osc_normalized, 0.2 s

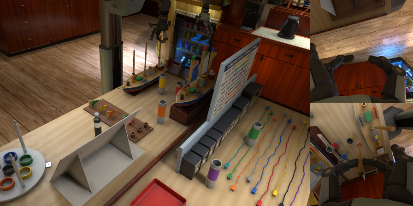R 505 -245 1177, -2 0 -100, -87 49 2, 5, tips 0 -14 128, 23 77 145, 0 8 130, -23 79 145. L 581 292 1141, 0 0 -100, -91 43 0, 32, tips 0 26 129, 23 -103 129, 0 -24 131, -23 -103 129. Base. Camera 1202 -1549 1726, -39 72 -57, 85 52 7

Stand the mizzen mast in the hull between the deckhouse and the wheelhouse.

[-0.175, 0.211, -0.081, 0.003, 0.001, 0.194, 1.00, 0.000, 0.000, 0.000, 0.000, 0.000, 0.000, 0.000, 0.000, 0.000, 0.000, 0.000, 0.000, 0.002, -0.003, 0.000, 0.000, 0.000, 0.000, 0.49, 0.000, 0.000, 0.000, 0.000, 0.000, 0.000, 0.000, 0.000, 0.000, 0.000, 0.000, 0.000, 0.000, 0.000, 0.000]
